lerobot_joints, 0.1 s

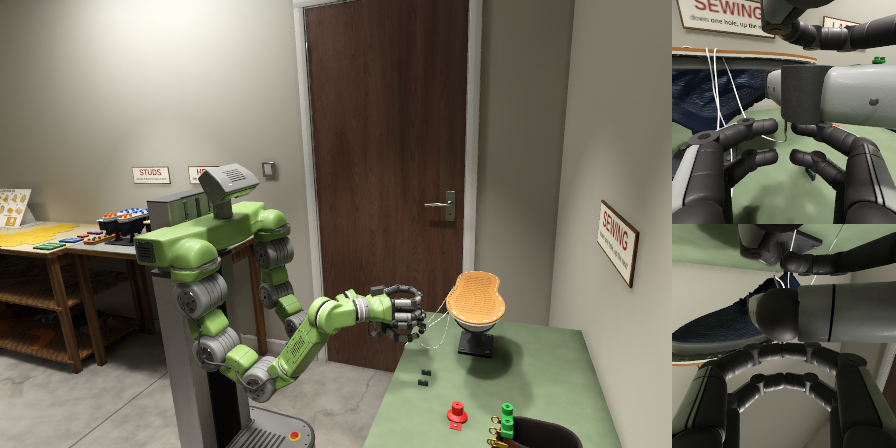R joints 0 11 44 89 65 -74 -93, 675 -44 979, 78 62 0, -62 78 1, 0, tips 18 -7 130, 18 5 131, -18 6 131, -18 -6 131. L joints -25 -3 52 81 2 -46 109, 681 -48 900, 95 -31 1, -31 -95 -2, 12, tips 18 14 131, 18 -14 131, -18 -13 131, -18 14 131. Torso joints 400. Base. Camera 890 -1037 1444, -40 89 -24, 92 40 -5
{"right_j1.pos": 0.3, "right_j2.pos": 10.8, "right_j3.pos": 44.1, "right_j4.pos": 89.4, "right_j5.pos": 65.5, "right_j6.pos": -74.1, "right_j7.pos": -93.4, "right_grip.pos": 0, "right_thumb_x.pos": 18.4, "right_thumb_y.pos": -7.0, "right_thumb_z.pos": 130.4, "right_index_x.pos": 18.4, "right_index_y.pos": 5.2, "right_index_z.pos": 130.8, "right_middle_x.pos": -18.4, "right_middle_y.pos": 5.8, "right_middle_z.pos": 131.3, "right_ring_x.pos": -18.4, "right_ring_y.pos": -5.7, "right_ring_z.pos": 131.4, "left_j1.pos": -24.7, "left_j2.pos": -3.5, "left_j3.pos": 51.7, "left_j4.pos": 81.3, "left_j5.pos": 1.8, "left_j6.pos": -45.7, "left_j7.pos": 108.7, "left_grip.pos": 9, "left_thumb_x.pos": 18.3, "left_thumb_y.pos": 14.1, "left_thumb_z.pos": 131.0, "left_index_x.pos": 18.4, "left_index_y.pos": -13.8, "left_index_z.pos": 130.7, "left_middle_x.pos": -18.4, "left_middle_y.pos": -13.4, "left_middle_z.pos": 130.8, "left_ring_x.pos": -18.4, "left_ring_y.pos": 14.2, "left_ring_z.pos": 130.9, "t1.pos": 399.5, "forward.pos": 0.0, "left.pos": 0.0, "turn_left.pos": 0.0}

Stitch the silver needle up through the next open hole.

{"right_j1.pos": 0.3, "right_j2.pos": 10.8, "right_j3.pos": 44.1, "right_j4.pos": 89.4, "right_j5.pos": 65.5, "right_j6.pos": -74.1, "right_j7.pos": -93.3, "right_grip.pos": 0, "right_thumb_x.pos": 18.4, "right_thumb_y.pos": -3.9, "right_thumb_z.pos": 128.4, "right_index_x.pos": 18.4, "right_index_y.pos": -0.1, "right_index_z.pos": 127.3, "right_middle_x.pos": -18.4, "right_middle_y.pos": -0.4, "right_middle_z.pos": 127.6, "right_ring_x.pos": -18.4, "right_ring_y.pos": 0.5, "right_ring_z.pos": 127.6, "left_j1.pos": -24.7, "left_j2.pos": -3.5, "left_j3.pos": 51.7, "left_j4.pos": 81.4, "left_j5.pos": 1.8, "left_j6.pos": -45.8, "left_j7.pos": 108.7, "left_grip.pos": 1, "left_thumb_x.pos": 18.3, "left_thumb_y.pos": 8.3, "left_thumb_z.pos": 131.0, "left_index_x.pos": 18.4, "left_index_y.pos": -8.6, "left_index_z.pos": 130.7, "left_middle_x.pos": -18.4, "left_middle_y.pos": -8.2, "left_middle_z.pos": 130.8, "left_ring_x.pos": -18.4, "left_ring_y.pos": 9.0, "left_ring_z.pos": 130.9, "t1.pos": 399.5, "forward.pos": 0.0, "left.pos": 0.0, "turn_left.pos": 0.0}
